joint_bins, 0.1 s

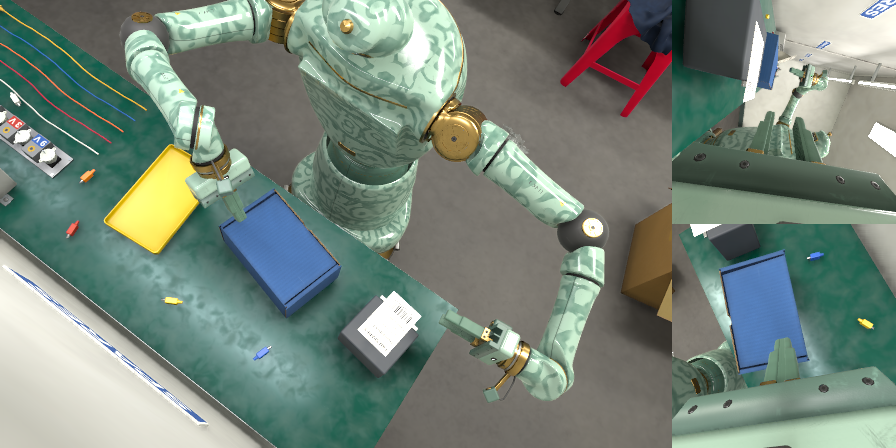R joints 123 26 -81 95 -101 90 -32, 560 -4 169, 10 45 -89, 97 -22 0, 0. L joints 55 90 -48 77 -39 118 -53, 463 441 140, 13 -99 -1, 0 -1 100, 27. Torso joints 136. Base. Camera 808 322 1078, -36 -17 -92, -60 79 9

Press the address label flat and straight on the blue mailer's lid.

128 128 128 128 128 128 128 1 124 126 125 129 129 125 123 63 128 128 128 128
